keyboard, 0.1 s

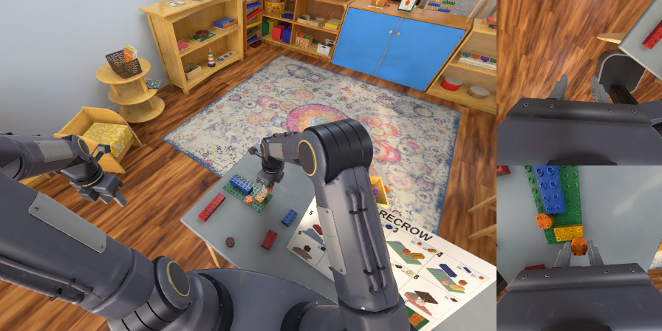R 81 696 448, 1 100 0, 61 0 79, 30. L -414 581 321, 0 100 0, 98 0 -19, 45. Base. Camera 768, 0 78 62, 100 0 0

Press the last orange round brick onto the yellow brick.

R> a6 f4 s3 x14
